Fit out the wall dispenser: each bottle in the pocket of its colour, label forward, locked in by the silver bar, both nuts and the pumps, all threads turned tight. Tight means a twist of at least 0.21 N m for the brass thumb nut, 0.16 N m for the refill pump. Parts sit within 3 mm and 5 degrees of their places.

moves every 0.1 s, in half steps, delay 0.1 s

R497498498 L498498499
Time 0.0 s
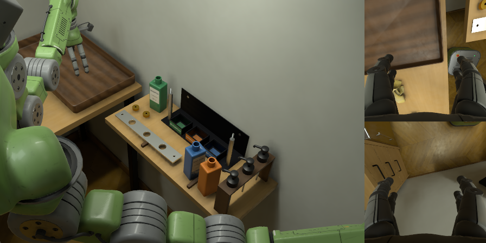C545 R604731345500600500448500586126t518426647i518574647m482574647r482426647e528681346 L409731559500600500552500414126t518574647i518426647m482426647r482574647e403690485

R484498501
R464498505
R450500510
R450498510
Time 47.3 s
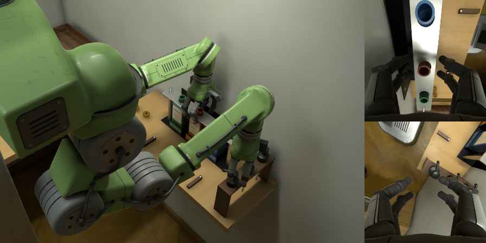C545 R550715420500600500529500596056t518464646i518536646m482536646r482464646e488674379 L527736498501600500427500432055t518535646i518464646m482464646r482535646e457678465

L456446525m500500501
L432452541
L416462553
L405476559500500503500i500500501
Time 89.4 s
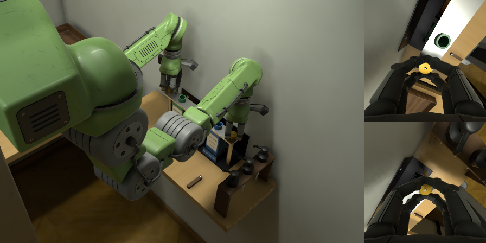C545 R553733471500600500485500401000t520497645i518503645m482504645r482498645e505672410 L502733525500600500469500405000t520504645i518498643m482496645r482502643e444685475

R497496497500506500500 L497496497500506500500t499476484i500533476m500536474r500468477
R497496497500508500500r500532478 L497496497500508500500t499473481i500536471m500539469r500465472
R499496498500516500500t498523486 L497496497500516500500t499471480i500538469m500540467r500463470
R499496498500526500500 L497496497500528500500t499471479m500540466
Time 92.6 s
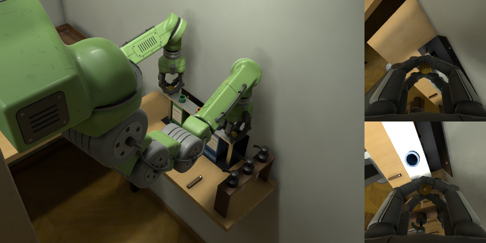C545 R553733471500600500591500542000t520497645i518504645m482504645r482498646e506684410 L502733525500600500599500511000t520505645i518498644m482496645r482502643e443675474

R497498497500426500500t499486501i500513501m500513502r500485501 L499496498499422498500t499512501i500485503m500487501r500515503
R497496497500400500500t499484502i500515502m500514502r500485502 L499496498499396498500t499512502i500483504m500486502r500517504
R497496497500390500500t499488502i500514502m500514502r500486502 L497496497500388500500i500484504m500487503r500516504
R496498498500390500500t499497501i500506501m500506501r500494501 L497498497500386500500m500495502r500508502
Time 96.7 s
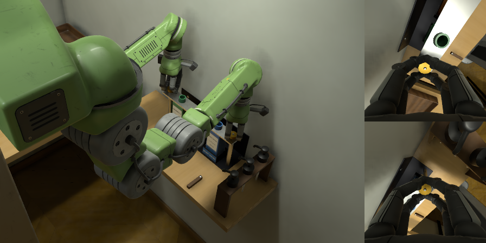C545 R553733471500600500482500402000t520498646i518504646m482503644r482497646e505674409 L502733525500600500465500406000t520503645i518497645m482496646r482501644e444684475

R497496497500528500500m500473482r500530479 L497496497500526500500
R497496497500552500500m500472482 L497496497500550500500t499477485i500536473m500536474r500466475
R499496498500586500500 L497496497500582500500i500535474m500535475r500467476
R499496498500610500500r500531479 L497496497500602500500t499480487i500532477m500532478r500470479
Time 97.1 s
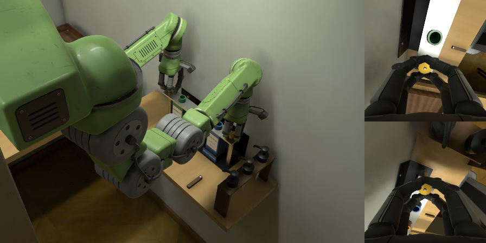C545 R553733471500600500453500411000t520498646i518504646m482503644r482497646e505674410 L502733525500600500439500421000t520502645i518497646m482496646r482501645e444684475

R497496497500618500500t498523485i500468478m500470480r500532477 L497498497500610500500t499478486i500534475m500534476r500468477
R497498497500620500500t498525483i500465474m500467476r500535473 L499498498500612500500t499476483i500538470m500538471r500465472
R499498496500620500500t498528480i500461470m500464472r500539469 L497496497500610500500t498473481i500541466m500541467r500462468
R499496496500620500500t498530478i500460467m500462469r500541466 L497496497502610499500t498472479i500543463m500542464r500460465
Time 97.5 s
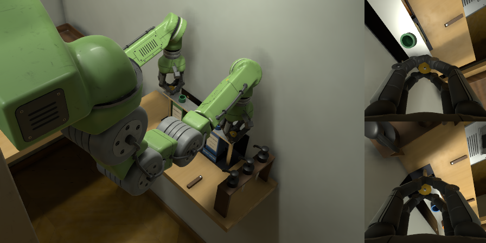C545 R553733471500600500402500479000t520498646i518504645m482503644r482497646e505677410 L502733525500600500401500489000t520502644i518496646m482496646r482501644e444683475

R499496496500618500500i500459467 L497498497502610499500t498472480r500460466
R499496496500618500500 L497496497501610502500
R497498497500620500500 L499496496501610502500
R499496496500620500500t498529479i500460468m500462470 L499498496500612500500
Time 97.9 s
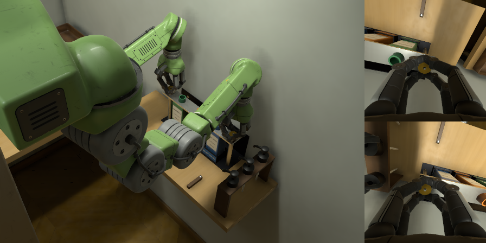C545 R553733471500600500421500562000t520498646i518504645m482503644r482497646e505679410 L502733526500600500424500565000t520501643i518495647m482496646r482501644e444682474

R499496496500618500500t498530478i500459467m500462469 L497496497500612500500
R497498497500618500500 L496496495500610500500
R496496495500620500500i500459466m500461468r500541465 L498498494502610499500i500545461
R496496495500620500500r500542464 L496498495502610499500
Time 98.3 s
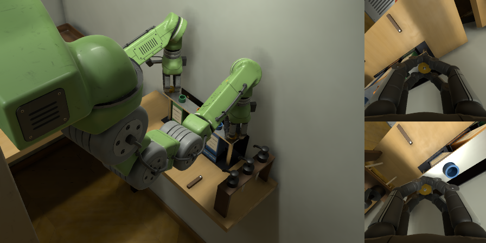C545 R553733471500600500498500600000t520498646i518504645m482503644r482497646e505681410 L502733526500600500496500600000t520501643i518494647m482495646r482501644e444680474

R497496497500618500500 L496498495500610500500
R496496495500618500500t498530477i500458465m500461467 L496498495500610500500
R496496495502620499500r500542463 L496498495500612500500
R497496497502594499500m500460467 L495498497500612500500
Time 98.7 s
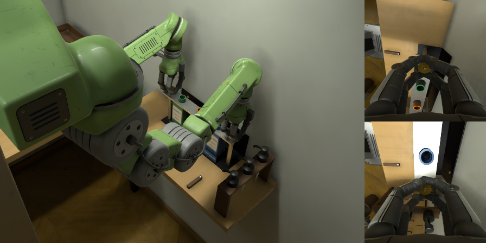C545 R553733471500600500576500565000t520498645i518504645m482503644r482497646e506683410 L502733526500600500570500571000t520501643i518494647m482495646r482501644e444678474

R497496497500546500500 L495498497502610499500
Rt498529480i500460468m500463471r500540467 L495498497502586499500t498475482
Rt498524485i500466477m500469479r500534476 L495498497500542500500
Rt498525484i500464474m500467476r500536473
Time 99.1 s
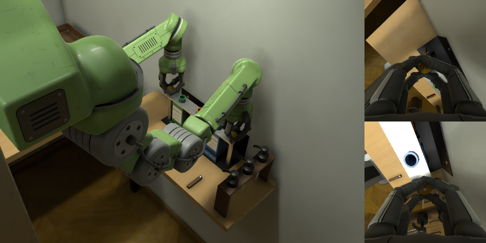C545 R553733471500600500592500538000t520498645i518504646m482503644r482497646e506683410 L502733525500600501599500510000t520499642i518494648m482496646r482501644e443676474

Rt498525484i500465475m500468477r500535474
Rt498522487i500468479m500471481r500532478 Li500546460
Rt498522486
Rt498521487i500469480m500472482r500531479 Lt498476483i500546461m500542465r500461467
R497498497500492500500t498513491i500478486m500481488r500522486 L493498498499492498500t499485490i500536473m500532477r500471478
R497498497500478500500t499498498i500497496m500499498r500502496 L493498498499478498500t499502500i500512491m500509494r500494495
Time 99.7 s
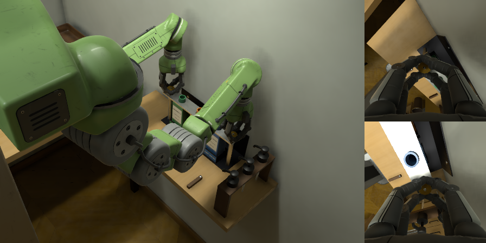C545 R553733471500600500592500539000t520498646i518504646m482502644r482497646e506683410 L502733525500600501600500509000t520499642i518493648m482496646r482501644e443676474

R497496497500444500500t499486501i500511500m500513502r500488500 L493498498500440500500t499516504i500492498m500490500r500513502
R497496497500410500500t499485502i500514502m500515503r500486501 L496498498498404501500t499516504i500490499m500487501r500516502
R495496497502394499500t499485502i500514502m500517503r500485502 L497496500500388500500m500485502r500517503
R496498498500390500500m500512502r500492501e500500500 L497498500500386500500t499506501i500492501r500514502e504496505
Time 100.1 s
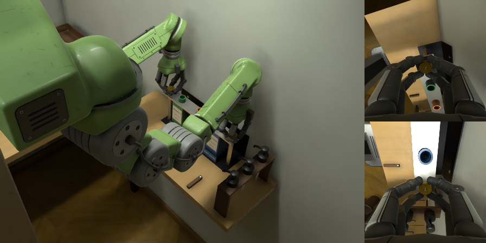C545 R553733471500600500563500578012t519485646i518514646m482513646r482487646e506683410 L502733525500600500583500556011t519514646i518487646m482488646r482511645e443677474

R499500498500390500500t500499500i500502500m500503500r500498500 L499500498500386500500i500497500m500497500r500506501
R500498500500390500500m500499500r500501500 L500500497500386500500i500499500r500500501
R499498498500390500500t500502500 L500498497500386500500r500497500
R499498498500390500500i500499500m500498500 L499498498499386498500m500501500
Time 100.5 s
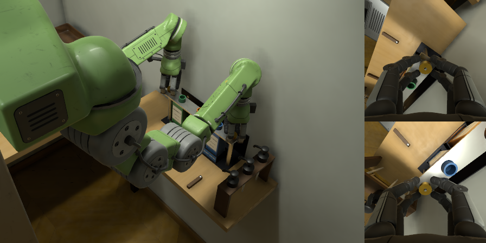C545 R553733471500600500486500599020t519482646i518518646m482519647r482482646e505683410 L502733525500600500512500599018t519517646i518483646m482482646r482519647e444678474

R499498496500390500500 L497498497499386498500
R499498496500388500500 L497496497500386500500
R499498498500390500500 L499498498500386500500
R499498498500390500500 L499498498500386500500
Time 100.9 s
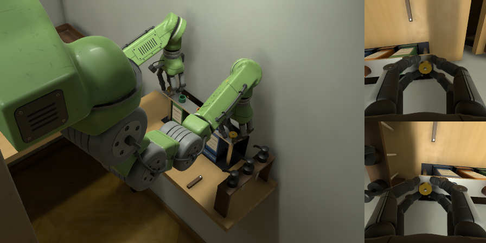C545 R553733470500600500418500557019t519483646i518517646m482517647r482483646e505681410 L502733525500600500434500575018t519517646i518483646m482483646r482517647e444680474

R499498498500390500500 L499498498500386500500
R499498498502390499500 L499498498500386500500
R497498497502390499500 L499498498500386500500
R497498497500390500500 L499498498500386500500
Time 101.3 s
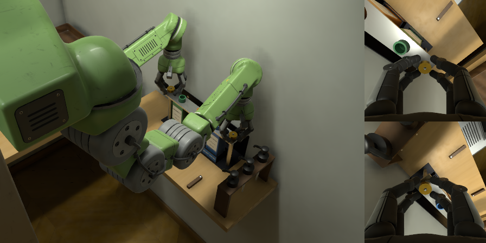C545 R553733471500600500402500480019t519483646i518517646m482517647r482483646e505680410 L502733525500600500400500500018t519517646i518483646m482483646r482517647e444682475

R499496498500390500500 L497498497500386500500
R499498498500390500500 L497498497500386500500
R497498497500390500500 L499498498502386499500
R497498497502398499500 L499498498502394499500
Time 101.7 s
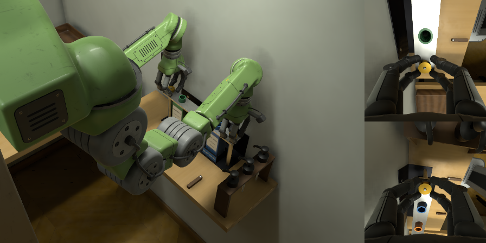C545 R553733471499600500448500415019t519483646i518517646m482517647r482483646e505677410 L502733525500600500434500425018t519517646i518483646m482483646r482517647e444684475

R499498498502434499500 L497498497500434500500
L497498497500476500500
R499498498 L499498498
hold
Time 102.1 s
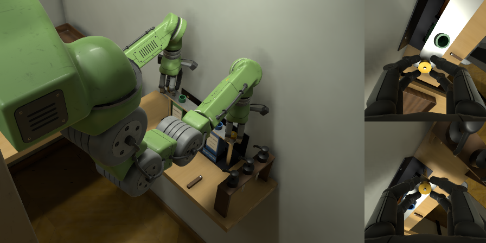C545 R553733471500600500485500401019t519483646i518517646m482517647r482483646e505676410 L502733525500600500469500405018t519517646i518483646m482483646r482517647e444684475

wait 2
Rt500505500i500496500m500495500r500505500 Lt500496500i500505500m500504500r500494500
hold
Ri500495500m500494500 Lt500496500m500504500
Rt500505500i500495500m500494500r500505500 Lt500496500i500505500m500504500r500494499
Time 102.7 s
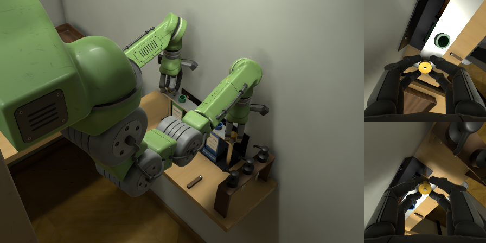C545 R553733471500600500485500401013t519486646i518515646m482514647r482486647e505676410 L502733525500600500468500405013t519515646i518486647m482485646r482514647e444684475

Ri500495500m500494500r500505500 Lt500496500i500505500m500504500r500494499
Rt500505500i500495500m500494500r500505500 Lt500496500i500505500m500504500r500495500
Rt500505500i500495500m500494500r500505500 Lt500496500i500499500m500504500r500495500
Rt500505500i500495500r500505500 Lt500496500i500499499m500504500
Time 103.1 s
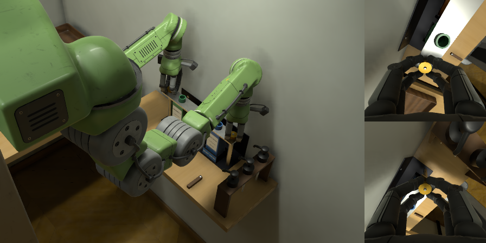C545 R553733471500600500484500401003t519491647i518510647m482508647r482491647e505676410 L502733525500600500468501405004t519510646i518489647m482489646r482508647e444684475

Rt500506497i500492496m500490495r500509496 Lt500500501m500504500
Rt500519489i500473484m500471482r500528483 Lt500499500i500502499m500501500r500498499
Rt499530480i500459469m500458467r500542468 Lt500487493i500521490m500518490r500481489
Rt499530478i500458465m500456462r500544463 Lt500475485i500536479m500533478r500466477
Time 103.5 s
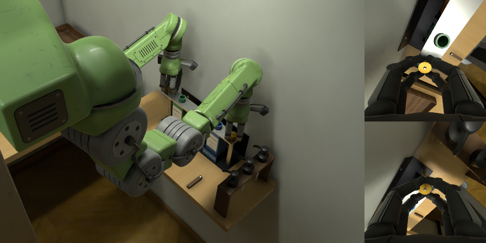C545 R553733471500600500484500401000t519497645i518504645m482504646r482494646e505676410 L502733525500600500468501405004t519508647i518488646m482492647r482507647e444684475

Rt499529479i500459466m500459464 Li500533480m500533478r500466477
Rm500459465 Lr500468478
Rt499524484i500464474m500465473r500537472 Lr500471480
R499496498500502500500t498523485i500465475m500466474r500536474 L497496497500502500500
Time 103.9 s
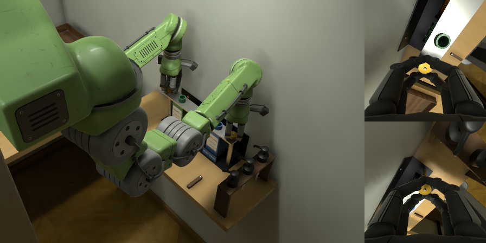C545 R553733471500600500484500401000t520498644i518504645m482501645r482496645e505677410 L502733525500600500468500405000t519504645i518497643m482495645r482501644e444685475

R499496498500506500500t498520488i500468479m500469479r500533478 L497496497500506500500i500528482m500531479r500470479
R499496498500508500500t498523485i500464474m500466474r500536474 L499496498500508500500t499479486i500528481m500532478
R499496498500514500500t498525483i500461470m500462470r500540469 L497496497500514500500t499477485i500531479m500534476r500467476
R499496498500526500500m500463471r500539470 L497496497500526500500i500531478m500535475r500467475
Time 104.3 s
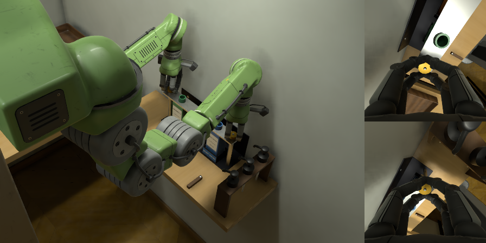C545 R553733471500600500481500402000t520499644i518505646m482501645r482496646e505677410 L502733525500600500465500406000t520504645i518497643m482495645r482501644e444684475

R497496497500550500500t498519488i500467478m500469478r500533478 L499496498500552500500t499476484i500532477m500536474r500466474
R497496497500582500500t498522486i500463474m500465474r500536474 L497496497500584500500t499474482i500534474m500538471r500464471
R499498498500602500500t498519488i500467477m500469478r500533477 L497496497500602500500i500535474
R497498497500606500500t498521487i500464475m500467476r500535475 L497496497500608500500t499472479i500537470m500541466r500461467
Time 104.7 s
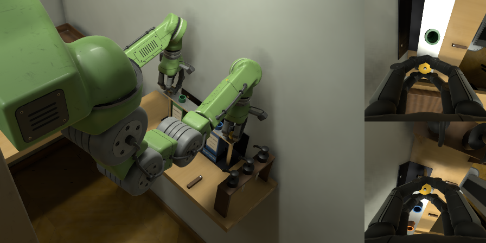C545 R553733471500600500446500416000t520499644i518506646m482501645r482495646e505678410 L502733525500600500432500426000t520503645i518497643m482495645r482501644e444684475

R497498497500606500500t498523484i500461470m500464472r500539470 L497496497500610500500
R499498496500608500500t498526481i500458465m500461467r500542465 L497496497500612500500
R499498496500608500500t498527480i500456463m500459465r500544463 L497496497500612500500
R499498496500608500500 L497496497500612500500
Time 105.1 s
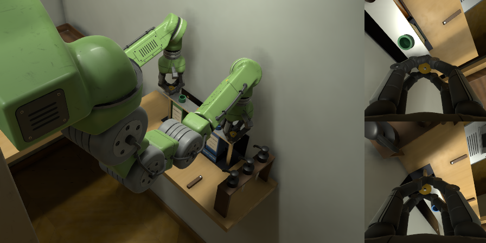C545 R553733471500600500402500479000t520499644i518506647m482501645r482495646e505680410 L502733525500600500400500498000t520503644i518497643m482495645r482500644e444683474

R497498497500608500500i500455462 L497496497500610500500
R497496497500608500500 L497496497500610500500
R497496497500608500500 L497496497500610500500
R497498497500608500500 L497496497500612500500
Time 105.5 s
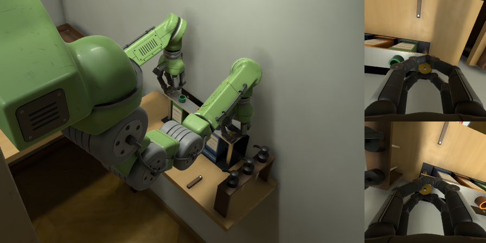C545 R553733471500600500417500556000t520500644i518507647m482501645r482494647e505681410 L502733526500600500431500572000t520504645i518497643m482494645r482501644e444681474

R496498495500608500500 L497496497502612499500t498472480
R496498495500608500500 L497496497502610499500
R496498495500608500500 L497496497501610502500
R496498495500608500500r500545462 L497496497501610502500
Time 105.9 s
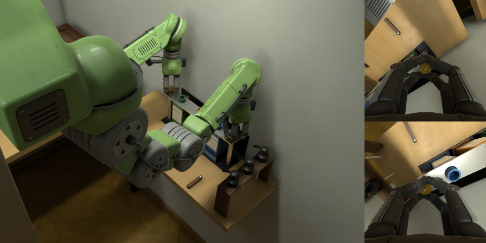C545 R553733471500600500482500598000t520500644i518507647m482501644r482494647e506683410 L502734525501600500506500600000t520504645i518497643m482495645r482500644e443680474

R497498497500608500500 L496496498500612500500
R497498497500608500500 L496496498500612500500
R497498497500608500500t498522484i500457465m500462469r500543465 L496496498500610500500t498470478
R497498497500608500500t498517490i500463474m500468478r500537474 L497496497500610500500i500536471
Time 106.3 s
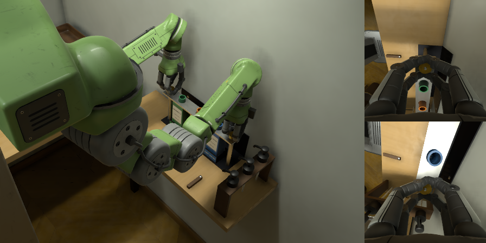C545 R553733471500600500558500581000t520502642i518507647m482500644r482494647e506683411 L502734525500600500577500563000t520504645i518498643m482495645r482500644e443678474

R497498497500584500500t499516490i500464475m500470479r500535475 L497496497500586500500
R497498497499542498500r500536475 L497496497500542500500
L497496497500512500500
Rt498516490
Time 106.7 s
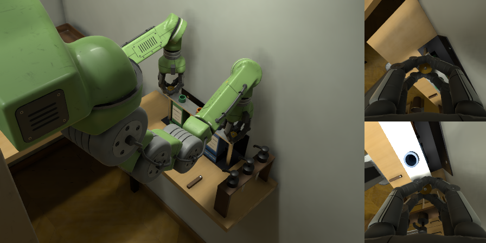C545 R553733471500600500593500536000t520502642i518508648m482500644r482493647e506684411 L502734525500600500600500509000t519505645i518498643m482495645r482501644e443676474

Rt498519488i500459470m500466474r500540470 Lt499469478
R497498497500496500500t498516490i500463474m500470478r500537474 L497496497502494499500t499472481i500533475m500538471r500465472
R497498497500488500500t499503497i500479487m500487491r500520487 L497496497502488499500t499486491i500517490m500521487r500483488
R497498497500464500500t499487503i500500497m500509501r500498497 L499496498500462500500t499504499i500494501m500498499r500507500
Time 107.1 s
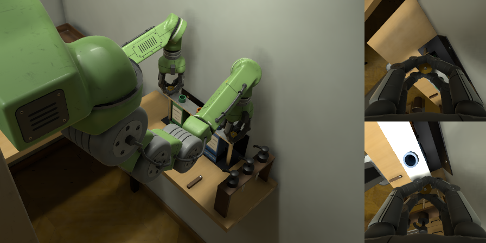C545 R553733471500600500593500536000t520502642i518509648m482499644r482493648e506684411 L502734525500600500599500510000t520506645i518498643m482494645r482501644e443676474

R496498498500428500500t499482504i500508499m500517503r500491499 L499496498500422500500t499510501i500485504m500489501r500516503
R496498498500402500500i500510500m500517503r500489500 L499494498500396500500r500516503
R497496497500394500500t499487503i500510501m500517503r500488502 L497494497500388500500t499509502i500485504m500488502r500516503
R499498498500394500500t499495501i500505500m500512501r500495500 L496500498500386500500i500491502m500495501r500508502
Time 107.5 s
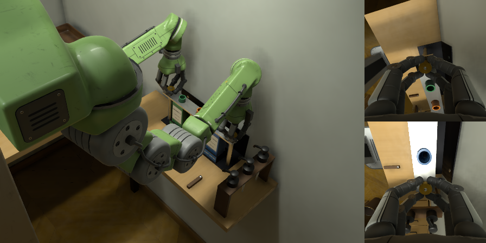C545 R553733471500600500566500575011t519486646i518513646m482510646r482487646e506684410 L502733525500600500582500557010t519514646i518488645m482488646r482511645e443677474

R500498500500394500500t499499500i500501500m500503500r500499500 L497500500500386500500t500501500i500498500r500502500
R499498498500392500500m500499500r500501500 L499500498500386500500i500501500r500499500
R499498498500392500500m500497500 L499498498500386500500
R499498498500394500500 L499498498500386500500
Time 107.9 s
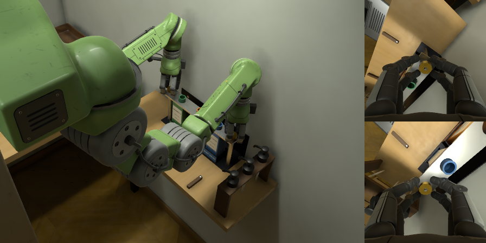C545 R553733471500600500493500600019t518482646i518517647m482519647r482483646e505683410 L502733525500600500512500599020t518517647i518481647m482482646r482518647e444680474

R497498497500394500500 L497498497500386500500
R497498497500394500500m500499500 L497498497500386500500
R499496498500394500500 L499496498502386499500
R499496498500394500500 L499498498500386500500
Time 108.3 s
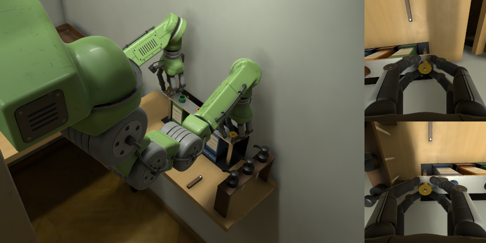C545 R553733471500600500424500565019t518483646i518517646m482517647r482483647e505682410 L502733525500600500434500575018t518517646i518483647m482482647r482517646e444682474

R499498498500394500500 L499500498500386500500
R499500498500394500500 L499498498500386500500
R500498497500394500500 L499498496500386500500
R499498496500394500500 L499496498502386499500
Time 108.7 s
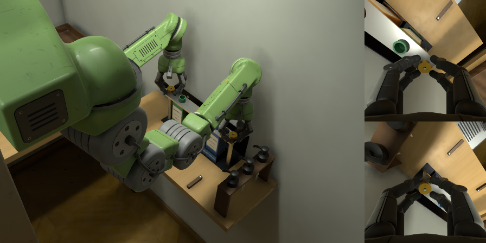C545 R553733471500600500400500492019t518483646i518517646m482517647r482483647e505680410 L502733525500600500400500500018t518517646i518483647m482482647r482517646e444683475

R497498497500394500500 L499496498502386499500
R497498497500416500500 L497498497499386498500
R499498498502458499500 L497498497499388498500
R499498498 L499498498500412500500
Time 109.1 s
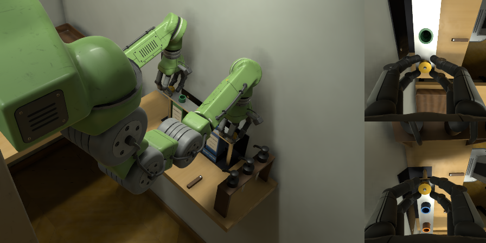C545 R553733471500600500431500428019t518483646i518517646m482517647r482483647e505678410 L502733525500600500434500425018t518517646i518483647m482482647r482517646e444684475

L499498498500456500500
hold
hold
Rt500502500i500497500m500497500r500503500 Lt500497500i500503500m500503500r500498500
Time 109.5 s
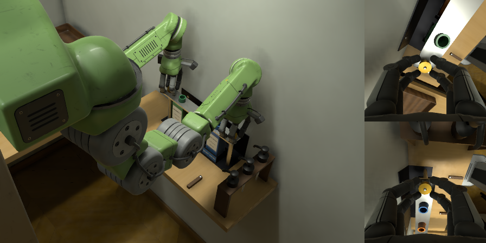C545 R553733471500600500434500425019t518483646i518517646m482517647r482483647e505678410 L502733525500600500469500405018t518517646i518483647m482482647r482517646e444685475

Rt500504500i500495500m500495500r500505500 Lt500495500i500505500m500505500r500495500
Rt500504500m500495500 Li500505500
Rt500504500i500495500m500495500r500505500 Lt500495500i500506500m500505500r500495500
Rt500504500i500495500m500495500r500505500 Lt500495500i500506500m500505500r500495500
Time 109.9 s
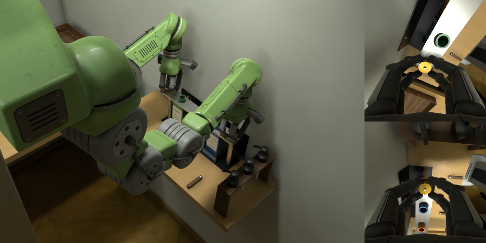C545 R553733471500600500434500425011t518486646i518513647m482513647r482487647e505679410 L502733525500600500469500405009t518513646i518487647m482487647r482513646e444685475

Rt500504500i500495500m500495500r500505500 Lt500495500i500506500m500505500r500495500
Rt500504500i500495500m500495500r500505500 Lt500495500i500506500m500505500r500495500
Rt501500500i500495500m500499500r500500499 Lt500495500i500505499m500505500r500495500
Rt500512495i500482491m500482491r500518491 Lt500499499m500502499r500498499
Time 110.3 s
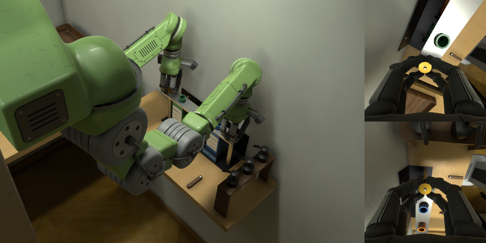C545 R553733471500600500434500425003t518490647i518509647m482509647r482490647e505678410 L502733525500600500468500405000t519507647i518492648m482492647r482508647e444685475

Rt500524486i500466477m500465477r500535477 Lt500486493i500522489m500520490r500480490
Rt500525484i500465474m500463474r500538474 Lt500474484i500538474m500536476r500465476
R499496498500500500500t500521488i500469479m500470480r500533479 Li500536475
Lt499476485i500536473m500534475r500467476
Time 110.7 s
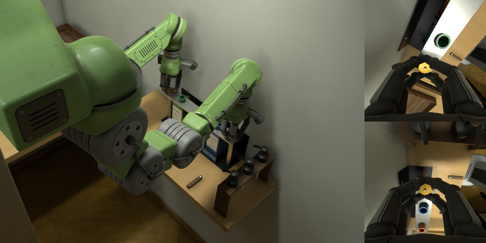C545 R553733471500600500434500425000t519495644i518505645m482503644r482493645e505679410 L502733525500600500469500405000t520502645i518497646m482497645r482502644e444685475

R497496497500502500500 L497496497500502500500t499479487i500533477m500530479r500471480
R499496498500504500500 L497496497500504500500
R499496498500506500500 L497496497500506500500
R497496497500510500500 L497498497501510502500t498480487
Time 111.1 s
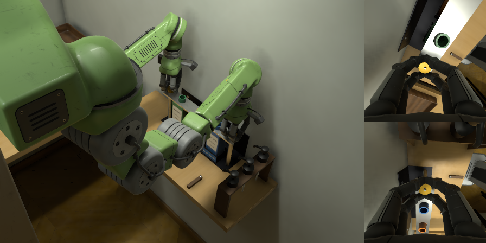C545 R553733471500600500433500426000t519495644i518505645m482503645r482494645e505678410 L502733525500600500467500406000t520502645i518496647m482497645r482502644e444685475

R497496497500522500500 L497498497501520502500i500534476
R499496498500536500500 L497498497500536500500
R499496498500568500500 L499498498500568500500
R499496498502600499500m500470480 L499498498500596500500
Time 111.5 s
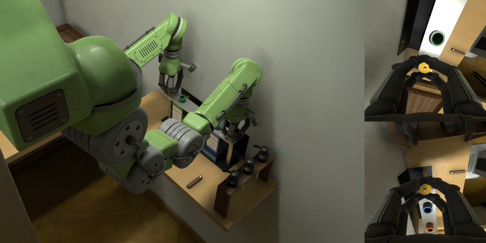C545 R553733471500600500418500443000t519495645i518505645m482504645r482494645e505679410 L502733525500600500447500415000t520501644i518495647m482497645r482502644e444685475

R499496498502614499500t499521487i500467477m500468478r500534477 L497496497500608500500t498479487i500537473m500533477r500469478
R499496498500616500500t499524484i500464472m500465473r500538472 L499498498500610500500t498477484i500541468m500536472r500465473
R499496496500616500500t500527481i500460468m500461469r500541468 L499498498500610500500t499475482i500544463m500539468r500462469
R499496496500616500500t500527481i500460466m500462468r500541466 L497496497500610500500t499473481i500545461m500541466r500460467
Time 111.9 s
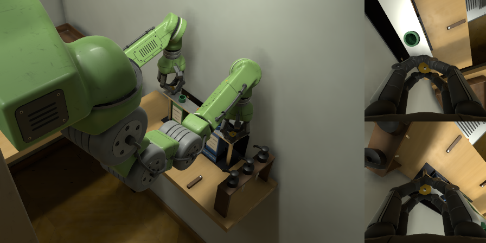C545 R553733471500600500402500522000t519496644i518503645m482502644r482495645e505681410 L502733525500600500402500478000t520500644i518494647m482497645r482503644e444684475

R499496496500618500500 L497498497502612499500
R499496496500618500500 L499498496503612500500t498474481i500546460
R497496497500618500500 L499498496501610502500
R499496496500616500500 L499498496501610502500
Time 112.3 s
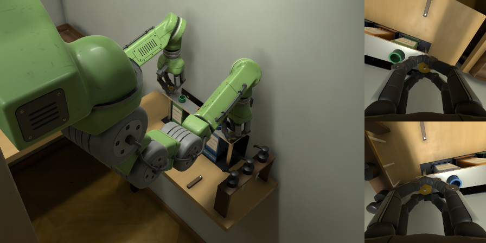C545 R553733471500600500454500589000t519497644i518503645m482502644r482496645e505682410 L502733526500600500418500557000t520499643i518493648m482497645r482503645e444683474

R497496497500616500500 L499498496500612500500t498475482
R496496495500618500500m500461468 L498498494500612500500r500460466
R498496494500618500500r500539467 L496498495500610500500e501486502
R496498493500618500500m500459467 L496498495502610499500
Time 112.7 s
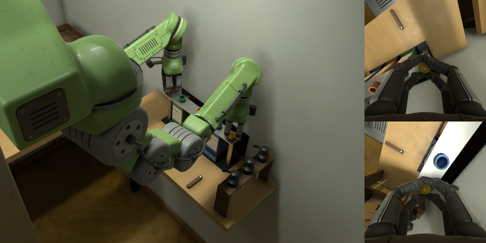C545 R553733471500600500538500593000t520497643i518503645m482504645r482497644e506683411 L502733526500600500485500599000t520499642i518492648m482497645r482503645e444681475

R495498494502618499500 L496498495502612499500
R495498494502610499500 L496500495502612499500
R496498495500568500500m500458466 L496500495500610500500
R497498497500526500500t498527481 L495500497500610500500
